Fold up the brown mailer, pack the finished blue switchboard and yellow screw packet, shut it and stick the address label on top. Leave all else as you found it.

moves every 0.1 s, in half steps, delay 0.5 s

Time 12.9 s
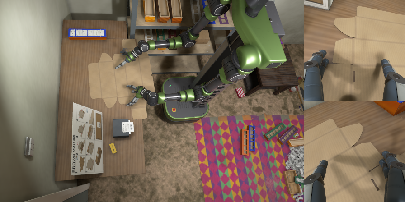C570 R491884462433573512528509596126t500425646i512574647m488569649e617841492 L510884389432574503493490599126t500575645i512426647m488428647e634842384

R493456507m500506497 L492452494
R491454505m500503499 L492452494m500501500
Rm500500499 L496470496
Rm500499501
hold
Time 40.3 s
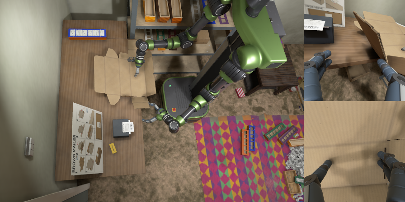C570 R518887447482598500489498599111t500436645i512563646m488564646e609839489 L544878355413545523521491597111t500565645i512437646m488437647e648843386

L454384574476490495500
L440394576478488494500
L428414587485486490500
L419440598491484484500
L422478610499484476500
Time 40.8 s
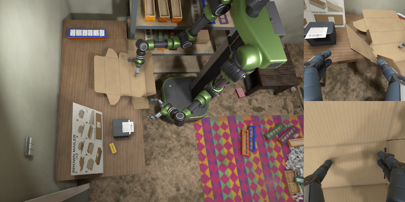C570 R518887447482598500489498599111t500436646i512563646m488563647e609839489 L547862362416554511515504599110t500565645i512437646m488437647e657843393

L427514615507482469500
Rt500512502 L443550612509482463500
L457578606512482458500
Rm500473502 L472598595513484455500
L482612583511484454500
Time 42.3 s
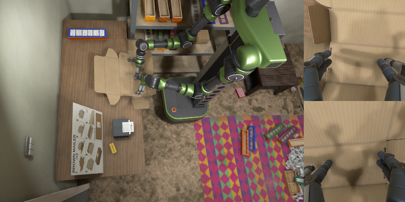C570 R518887448482598500490498599107t500438646i512563646m488561647e609839489 L523884408461592492490504599110t500565645i512437646m488437647e632842388

Rt500501500m500487501
Rt500499500m500488501
Rt500498500m500490501 Lm500502500
Rt500497500m500492501 B500501500
Rt500495499m500494501 Lm500503501 B500503500
Rt500495499m500495501 B501504500
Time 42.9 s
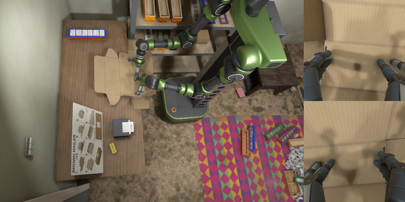C570 R519886448482598501490497599100t500442646i512563646m488555648e609839489 L523886409461592493491503600110t500564646i512437646m488436646e632842388

Rt500495499m500496501 Lm500503501 B501505500
Rt500496499m500496501 Lm500502501 B501506501
Rt500496499m500495501 B500507501
Rt500497500 Lm500499500 B501508501
Rt500498500m500492502 Lt500497500m500499500 B501509501
Lm500498500 B501509501
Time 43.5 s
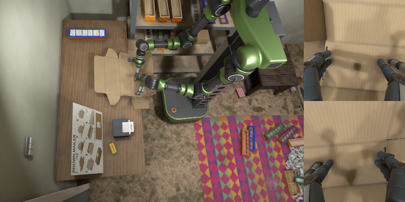C570 R519886447482598501490497599106t500438646i512563646m488559647e609839487 L523886408461592492490504599110t500566645i512437646m488439647e632842387

Lt500497500 B501510500
Rt500501500 L504510496m500495500 B501511499
Rm500490502 Lt500497501m500494500 B501512499
Rm500489502 Lm500493500 B501512500
Rt500501501 Lm500492499 B501512501
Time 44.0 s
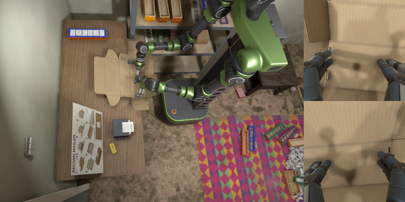C570 R519887441482598501490498599113t500434645i512563646m488564647e609839483 L523886403461592492490504599108t500564645i512437646m488441647e632842382

Rt500502501m500488502 Lm500491499 B501511501
Lt500498501m500490499 B501510501
Lm500489498 B501508501
Rt500503501m500488502 B500506501
Rt500504501 Lm500489497 B500505501
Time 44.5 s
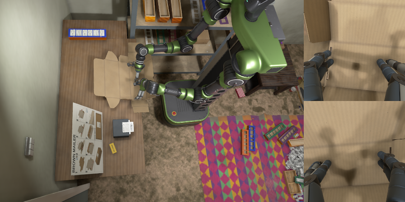C570 R518887436482598500490498599113t500434645i512563646m488565646e610839477 L523886398461592492490505599107t500564645i512437646m488441647e634842376

Lt500500501m500488497 B501505501
Rm500489503 Lt500501500m500487497 B501505501
Rt500504501 B500504501
Lm500486497 B500503500
Lm500485496
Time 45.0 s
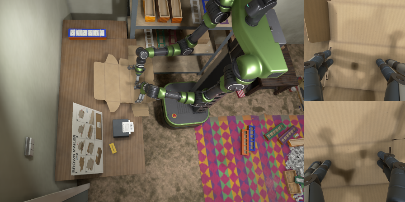C570 R519887431482598500490498599112t500434645i512563646m488563646e611839472 L524886392461592492490504599107t500563646i512437646m488440648e635842371

B500501500
Lt500501499m500484496 B500503501
B501505501
Rt500504500 Lt500502499m500483495 B501507500
Lm500483495 B501508500
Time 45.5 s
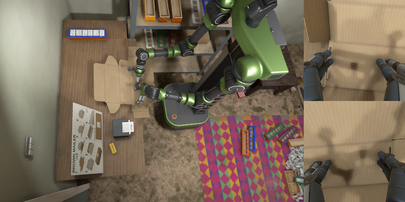C570 R519887428482598500490498599111t500435646i512563646m488563647e611839470 L524886390461592492490504599107t500563646i512437646m488440647e635842369

Rm500490501 B500507500
Lm500483495 B500505501
Rt500501501m500491501
hold
Rm500493502 Lt500499501m500501500
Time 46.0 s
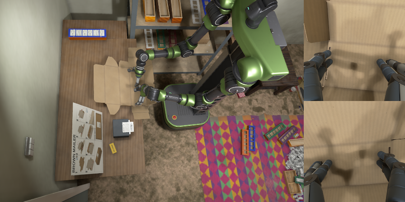C570 R519887425482598501489497599108t500437645i512563646m488562647e611839467 L524886387461592492490504599109t500564645i512437646m488439647e635842366

Lm500503501
Lm500505501
Rt500501500m500495501 Lt500499501m500506502
Lt500498501m500506502
Rm500496501 Lm500506501
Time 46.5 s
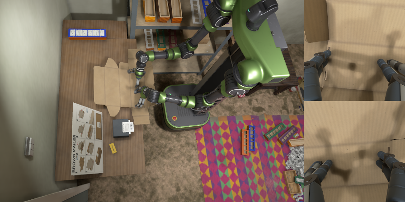C570 R519887424482598500489498599108t500437646i512563646m488560647e611839465 L524887385461592493489503599115t500565645i512437646m488428644e635842365

Li500501501m500505502
Rt500500501m500497501 Lt500494501i500504501m500507502
Rm500498501 Lt500490502i500507502m500510503
Lt500490502i500507501
Rt500500499m500499501 Li500504500
R501502499500500500500t500498499i500502500m500502501 L501502499500500500500t500494501i500501500m500507501
R502502493t500488499i500510500m500512501 L502502493t500496501i500497500m500506501
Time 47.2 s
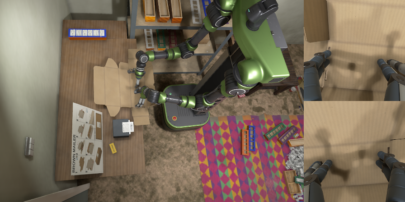C570 R519887424482598500489498599108t500437646i512563646m488560647e611839466 L524887385461592493489503599113t500565646i512438647m488433646e635842365

R503500486t500489500i500511500m500513500 L506502486500498500500t500499500i500496499m500505500
R505500482499498501500t500492500m500513499 L508502479i500496499m500503500
R506500478t500496500m500505499 L511504476t500502499i500497499m500501500
R506500480500498500500m500501499 L509504480500498500500m500498500
R503500486500498500500t500500499m500498500 Lt500502500i500498500
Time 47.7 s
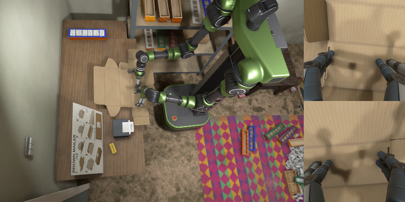C570 R519886424482598501489497599110t500435646i512564646m488561648e611840465 L524886385461592493490503599103t500560646i512444648m488436647e635842365

R502498493t500501500 L505510490t500504500i500497500m500496500
R501496499 L503518494m500496500
R503492503 L504520496t500504499m500496500
R501502499t500499499 L501500499m500495500
Lt500504499m500495500
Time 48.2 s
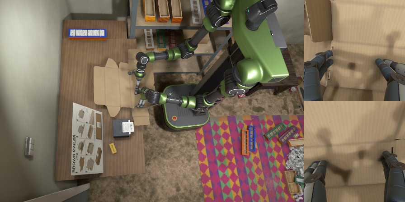C570 R520887420482598500488498599126t500424646i512574646m488574647e611839465 L525886382461592492489504599104t500561646i512440647m488440647e636842364

R500506494 Lt500503499m500494499
Rt500498499
Rt500497499
R506496500 L504500499m500499500
R511476517500502503500t500496499 L506508497t500503499m500502500
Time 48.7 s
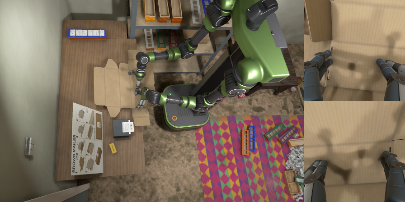C570 R520886420482598500488498599126t500426646i512574646m488574647e611839465 L525886382461592492488504599108t500564646i512437647m488439647e636842364

R517452536497506506500 L507518496501500501500
R514452550490518495500 L507518496m500503500
R508466558481534482500t500501500 Lt500499500m500504501
R497484558474546470500
R493492556468552464500 L506516497t500498501m500505502
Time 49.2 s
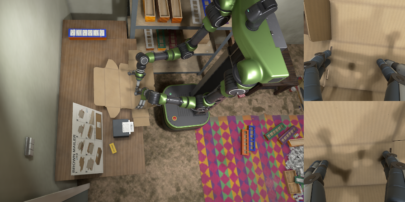C570 R520886420482598500488498599126t500426646i512574646m488574647e611840465 L525886382461592492488503599111t500564646i512437647m488434646e637842364

R491496555467554462500t500501500 Lt500497501
R493496556467556462500 Lm500506502
R494496558467556462500 Lt500497501
R497496558466556461500 Lm500507502
R500498561466554461500 Lt500496501m500508502
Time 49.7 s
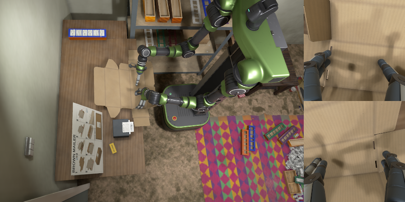C570 R522879431490599492507509599126t500424645i512574646m488574647e613840469 L525887382460591492488504599113t500566645i512437647m488434646e637842364

R503500561466554461500
R504506562466552461500 Lm500509502
R507512560464552462500 Lt500495502m500510503
R510522557464552462500
R510532551464550465500 Lt500494502m500511503
